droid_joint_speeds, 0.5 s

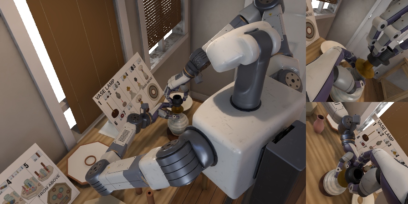R joints 126 41 -138 127 70 -26 45, 447 -96 249, -1 -1 -100, 63 78 -1, 46, tips 15 17 124, 24 77 125, 6 78 125, -10 40 66, -22 39 59. L joints 48 28 -75 86 132 -35 -7, 453 -93 157, -60 -73 -32, -77 63 0, 36, tips 14 -21 124, 24 -69 125, 7 -73 126, -10 -42 56, -22 -42 51. Torso joints 772. Base. Camera -247 485 1066, 62 -40 -67, -61 -79 -9

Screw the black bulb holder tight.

[-0.43, 0.24, 0.51, -0.26, 1.19, -0.37, -1.97, 0.52, 0.000, 0.000, 0.000, 0.000, 0.000, 0.000, 0.000, 0.000, 0.000, 0.000, 0.000, 0.000, 0.000, 0.000, 0.000, 0.00, 0.00, 0.00, 0.00, 0.00, 0.00, 0.00, 0.78, 0.000, 0.000, 0.000, 0.000, 0.000, 0.000, 0.000, 0.000, 0.000, 0.000, 0.000, 0.000, 0.000, 0.000, 0.000, -0.001, 0.000, 0.000, 0.000]
